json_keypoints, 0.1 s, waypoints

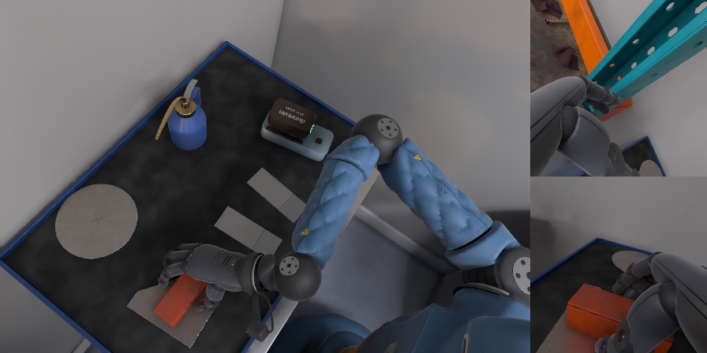R 528 74 33, 20 47 -86, 97 -1 23, 60, tips 17 9 124, 27 85 125, 6 86 125, -16 87 121. L 393 284 328, 81 -48 -33, -36 -86 37, 96, tips 17 13 122, 29 -106 124, 6 -107 125, -18 -107 121. Camera 425 119 739, 15 -40 -90, -81 -57 12
{"right": {"points": [504.1, 18.1, 136.5, 489.4, 74.5, 24.2, 567.5, 73.9, 42.3], "thumb": [17.0, 9.1, 124.1], "index": [27.0, 85.1, 124.9], "middle": [5.6, 86.4, 124.6], "ring": [-16.1, 86.7, 121.1]}, "left": {"points": [295.7, 342.3, 367.0, 372.5, 234.7, 349.4, 414.2, 334.1, 306.5], "thumb": [16.8, 12.6, 122.0], "index": [29.1, -105.9, 123.5], "middle": [5.6, -106.9, 124.6], "ring": [-18.0, -107.0, 121.0]}}

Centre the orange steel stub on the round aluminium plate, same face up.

{"right": {"points": [503.9, 18.1, 137.1, 492.0, 74.5, 25.5, 564.4, 73.9, 42.2], "thumb": [17.0, 12.6, 124.1], "index": [26.6, 80.3, 124.9], "middle": [5.6, 80.9, 124.7], "ring": [-15.6, 81.1, 121.1]}, "left": {"points": [296.0, 341.6, 366.8, 372.8, 234.1, 349.2, 414.6, 333.5, 306.5]}}
